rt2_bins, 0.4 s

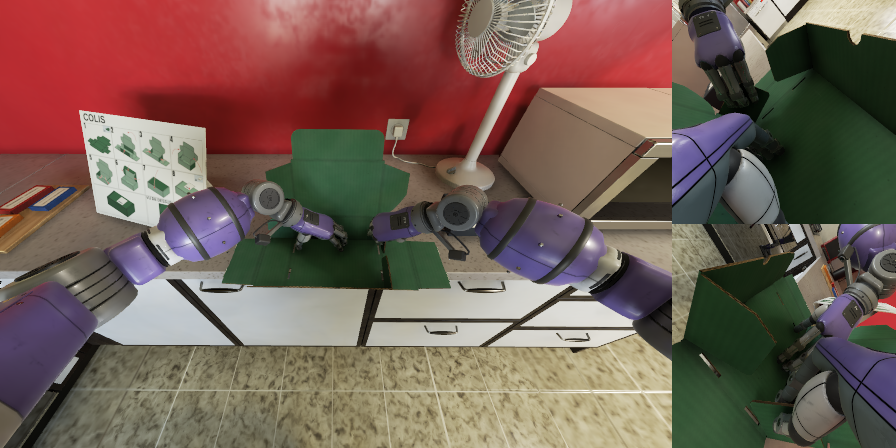R 502 -119 941, 46 1 -89, -1 100 0, 0, tips 11 37 124, 21 49 125, 4 49 124, -12 49 122. L 508 42 905, 18 -2 -98, -1 100 -2, 96, tips 14 11 122, 21 -102 125, 4 -107 125, -13 -107 122. Base. Head 0 46. Camera 129 0 1386, 70 0 -72, 0 -100 0

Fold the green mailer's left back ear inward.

0 128 129 120 134 143 124 255 127 120 133 129 133 131 128 129 129 127 130 129 128 128 128 128 128 128 27 128 128 128 128 128 128 128 128 128 128 128 128 128 128 128 128 128
